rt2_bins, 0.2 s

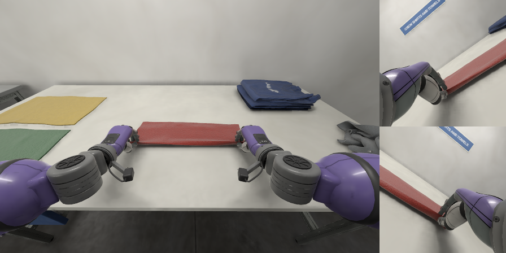R 525 -182 827, 53 0 -85, 85 0 53, 2, tips 16 41 123, 21 57 125, 4 58 126, -12 52 122. L 525 199 828, 53 0 -85, -85 0 -53, 2, tips 15 -41 122, 21 -57 125, 4 -59 125, -12 -54 122. Base. Head 0 40. Camera 210 0 1167, 77 0 -64, 0 -100 0

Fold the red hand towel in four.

0 124 128 126 128 127 128 255 128 128 128 128 128 128 128 128 128 128 128 128 125 128 126 128 126 128 255 128 128 128 128 128 128 128 128 128 128 128 128 128 128 128 128 128
